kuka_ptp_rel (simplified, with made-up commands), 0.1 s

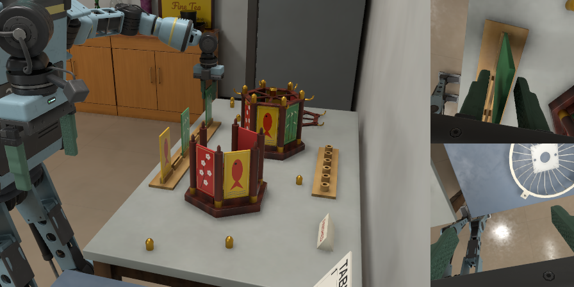R joints -17 128 27 105 121 -77 29, 412 -381 372, 0 0 -100, 0 -100 0, 110. L joints 68 86 -76 71 94 -73 75, 338 688 135, 1 -1 -100, 100 1 1, 30. Torso joints 509. Base. Camera 838 -898 690, -26 87 -42, 96 29 0

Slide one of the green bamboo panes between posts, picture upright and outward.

L: PTP_REL {A1 0.07, A2 -0.01, A3 0.02, A4 0.41, A5 -0.67, A6 -0.04, A7 0.58}
L: GRIP(0.1)
